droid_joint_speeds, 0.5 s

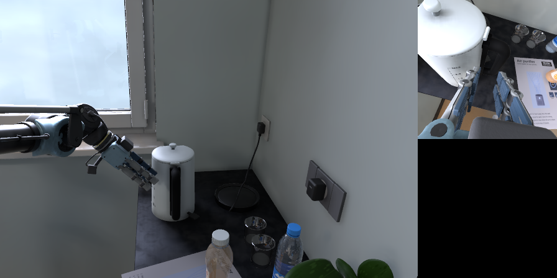R joints -63 -21 106 -39 70 67, 586 321 189, 67 5 -74, 6 -100 -1, 34. Camera 601 -517 671, 18 90 -39, 98 -18 4

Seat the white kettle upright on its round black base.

[0.19, 0.09, 0.34, 0.05, -0.11, -0.15, 0.72]
